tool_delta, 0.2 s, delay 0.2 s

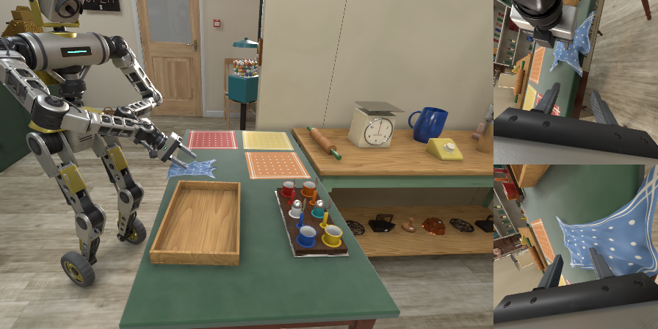R -213 504 976, 78 62 6, -62 79 -5, 50. L -371 492 1090, 79 53 -31, -57 82 -4, 58. Base. Camera 543, 2 46 89, 100 -4 0

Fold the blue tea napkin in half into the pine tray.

R501495493500500500500 L500500500 B500500500
